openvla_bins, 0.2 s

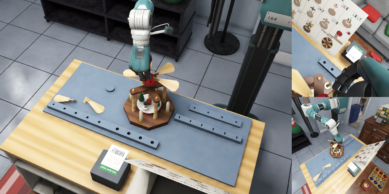R 8 -86 1191, 17 48 86, -20 87 -45, 0, tips 15 40 124, 23 54 125, 6 54 125, -10 42 56, -22 42 51. Base. Camera 1948, 1 -63 -78

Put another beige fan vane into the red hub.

120 114 144 127 147 158 0 128 128 128 128 128 128 128 128 128 128 128 128 128 128 128 128 128 128
